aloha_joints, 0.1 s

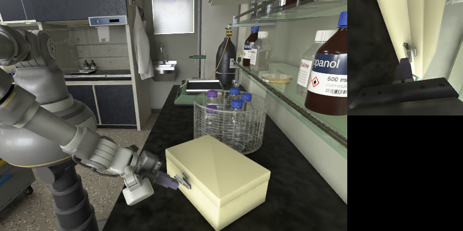R joints 62 82 39 116 -40 -24 30, 518 -59 93, 69 41 -60, 40 47 79, 0. Torso joints 280. Camera 680 -485 489, -31 87 -37, 95 32 -4
[1.074, 1.426, 0.673, 2.017, -0.698, -0.419, 0.521, 0.00, 0.280]

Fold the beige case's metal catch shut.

[1.028, 1.397, 0.684, 2.022, -0.646, -0.431, 0.525, 0.01, 0.280]
